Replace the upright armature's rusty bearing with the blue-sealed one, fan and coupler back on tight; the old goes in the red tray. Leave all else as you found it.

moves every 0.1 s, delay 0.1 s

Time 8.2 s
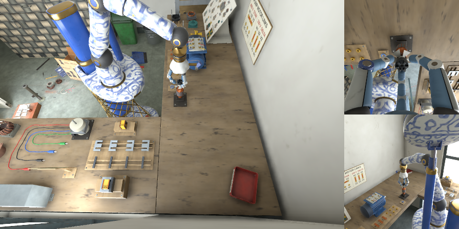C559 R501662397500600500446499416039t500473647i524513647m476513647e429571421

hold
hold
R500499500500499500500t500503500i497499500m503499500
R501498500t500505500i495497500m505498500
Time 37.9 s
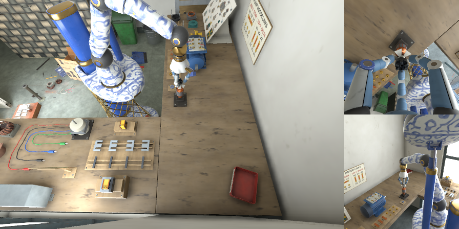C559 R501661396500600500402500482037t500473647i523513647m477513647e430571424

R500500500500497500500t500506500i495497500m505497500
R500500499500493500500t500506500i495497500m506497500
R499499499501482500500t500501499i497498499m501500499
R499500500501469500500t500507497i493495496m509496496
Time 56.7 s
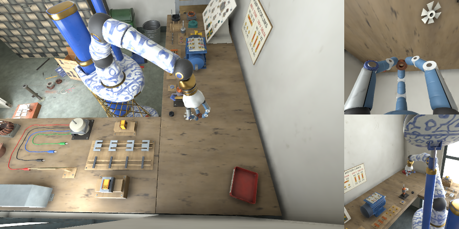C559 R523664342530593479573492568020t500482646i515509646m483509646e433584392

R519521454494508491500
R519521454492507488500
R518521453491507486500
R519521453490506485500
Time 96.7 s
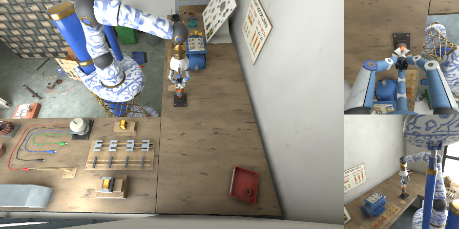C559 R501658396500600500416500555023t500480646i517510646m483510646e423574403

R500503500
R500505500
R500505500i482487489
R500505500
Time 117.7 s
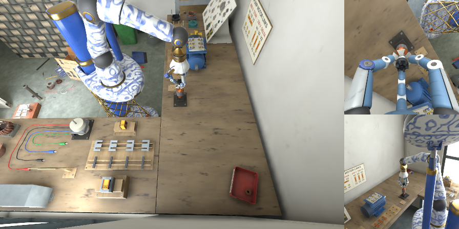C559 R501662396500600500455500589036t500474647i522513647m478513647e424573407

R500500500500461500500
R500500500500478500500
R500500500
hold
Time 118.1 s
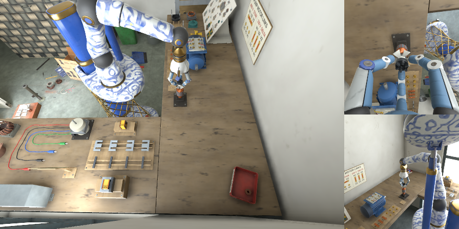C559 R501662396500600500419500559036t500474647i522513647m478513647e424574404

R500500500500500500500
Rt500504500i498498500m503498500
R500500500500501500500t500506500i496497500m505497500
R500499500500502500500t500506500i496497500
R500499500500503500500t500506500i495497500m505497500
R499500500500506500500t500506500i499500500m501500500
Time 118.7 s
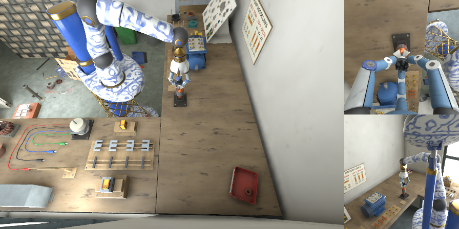C559 R501662396500600500420500560028t500479647i520511647m481511647e424574404

R500500500500518500500t500503498i496498498m504498498
R500500500500532500500t500508496i490494495m510494495
R499500500500545500500t500512493i484491491m516490491
R499500500500554500500t500513494i482491491m517489491
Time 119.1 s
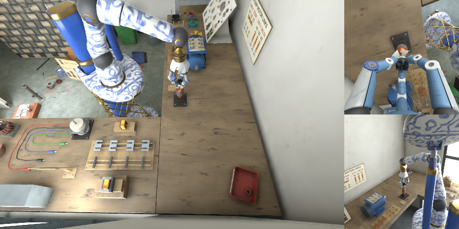C559 R501662396500600500439500579025t500481647i519510647m482511647e424573405

R500499500500557500500
R500499500500559500500
R500499500500559500500
R500499500500558500500
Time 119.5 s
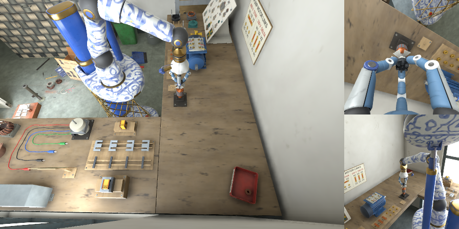C559 R501662396500600500519500598023t500482646i519510646m483510646e425572410

R500499500500557500500
R501499500500557500500
R501500500500558500500
R501500500500558500500
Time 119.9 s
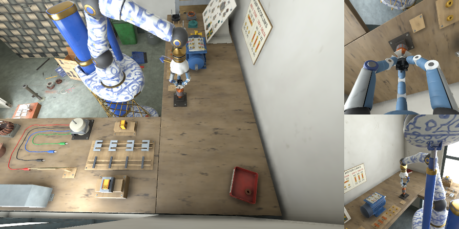C559 R501662396500600500589500547023t500481646i519510646m483510646e426572413

R501499500500557500500
R501499499500558500500
R501500499500559500500i482493492m515491492
R501500499500558500500
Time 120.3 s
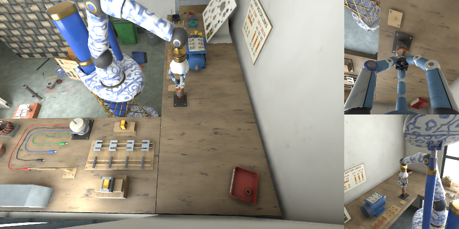C559 R501662396500600500592500460023t500481647i519509646m483509646e427571416

R500499499499558500500
R500500499499558500500
R500500499500557500500
R500500498500559500500
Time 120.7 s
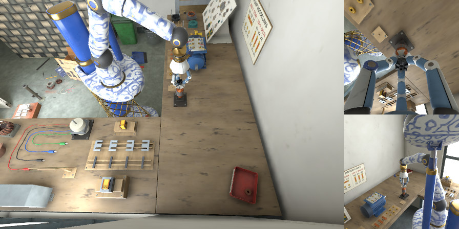C559 R501662397500600500528500404023t500481647i518510646m483509646e428571419

R500500498500558500500
R500500499499559500500
R500500499499558501500
R500500499500555500500
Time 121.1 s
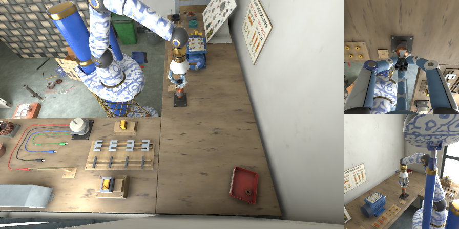C559 R501662396500600500442500419023t500481647i518510646m482509646e429571422

R500500499500547500500
R499500499500536500500
R499500499500519500500
hold
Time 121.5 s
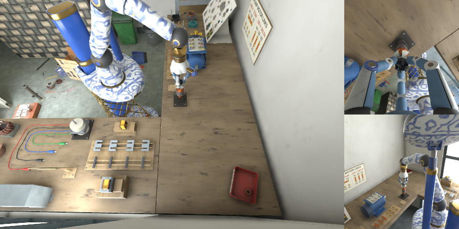C559 R501662396500600501403500476023t500481647i517510646m482509647e430571424

hold
Rt500510495i488494494m513494493
R500500499499496500500t500504498i496498498m505498498
R500500499499484500500t500499500i501500500m499500500
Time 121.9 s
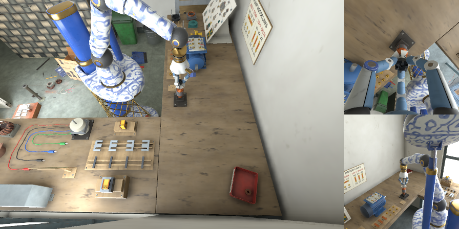C559 R501662396500600501402501482023t500481647i517510646m482509647e430571424

R499500500500471500500i501501500m499500500
R499500500501459501500t500498500i502501500m499501500
R500500500500449500500t500498500i502501500m499502500
R500500499500445500500t500495500i504502500m497504500
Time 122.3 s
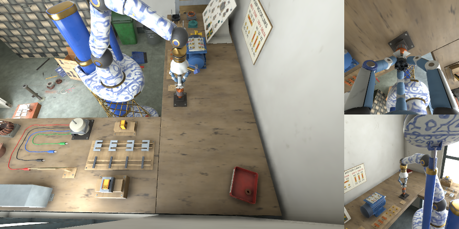C559 R501662396500600500417500444028t500478647i518511646m479509647e430571423

R499499500500445500500t500495500m498503500
R500500500500445500500t500497500
R500500500501446500500
R500500500501446500500i501500500
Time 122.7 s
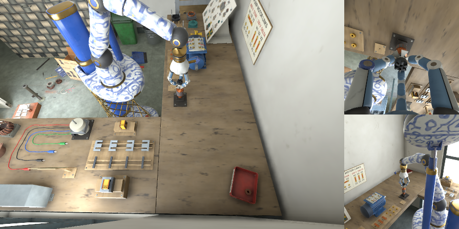C559 R501662396500600500487500401036t500473647i522513646m477512647e429571421

R500500500500445500500
R500500500500445500500
R500500500500446500500
R500500500500445500500
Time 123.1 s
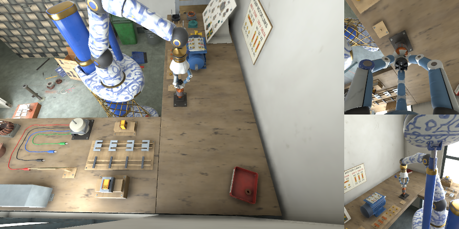C559 R501662396500600500564500423037t500473647i523513646m477513647e428571418

R500500500501445500500
R500500500501446500500
R500500500500446500500
R500499500500445500500
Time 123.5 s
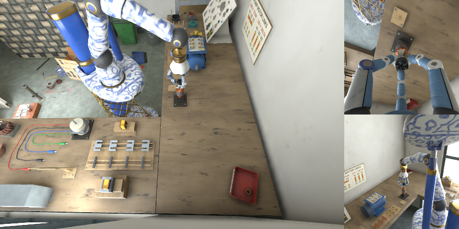C559 R501662396500600500600500497037t500473647i523513646m477513647e427572415

R500499500500446500500
R500500500500445500500
R500500500500445500500
R500500500500445500500e497502489
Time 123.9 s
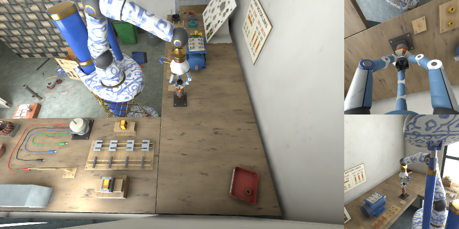C559 R501662396500600500569500572037t500473647i523513646m477513647e426572412

R499500500500447500500
R499500500500453500500
R500500500500462500500
R500500500500479500500
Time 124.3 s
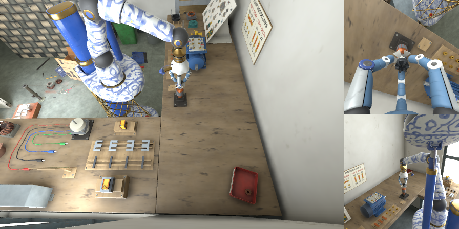C559 R501662396500600500498500600037t500473647i523513646m477513647e425573408

R500500500500494500500
hold
hold
R500499500t500504500i498499500m504499500
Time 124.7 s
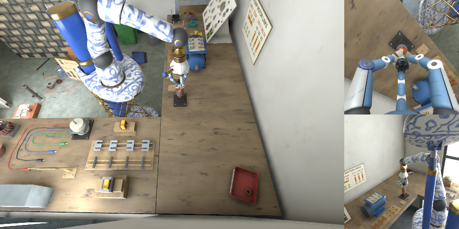C559 R501662396500600500479500598037t500473647i523513646m477513647e425573407

R500498500500502500500t500506500i496498500m505498500
R500499500500503500500t500506500m505498500
R500500500500506500500t500506500i496498500m505497500
R500500500500518500500t500506500i496498500m501499500
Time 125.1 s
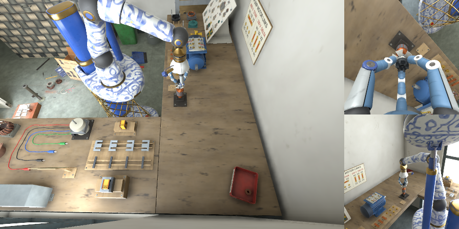C559 R501662396500600500482500598028t500479647i520511647m481511647e425573408

R500500500500532500500t500502499i499499500m502498499
R499500500500542500500t500511494i486493493m515491492
R500500500500549500500t500518490i476488486m524486485
R500500500500553500500t500525486i468484478m531482478
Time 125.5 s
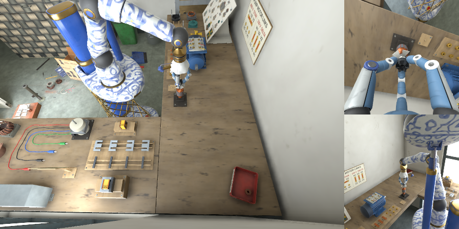C559 R501662396500600500534500594023t500482646i519510646m483510647e425572410

R500499500500553500500t500526484i466483475m533481475
R500499501500552500500t500527483i464483473m533481473
R501499501500553500500m533481474
R501499500500553500500i464484474
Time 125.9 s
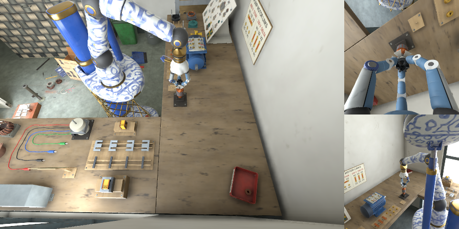C559 R501662396500600500592500540021t500483646i519508646m484509646e426572413

R501499500499552500500
R501499500499553500500
R502499500500553499500
R502499499500553499500
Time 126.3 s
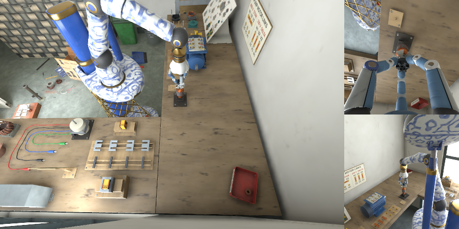C559 R501662396499600500596501471021t500483646i519508646m484509646e427572416

R502499499500550500500
R502499499499542500500
R502499498499533500500
R501499498500528500500
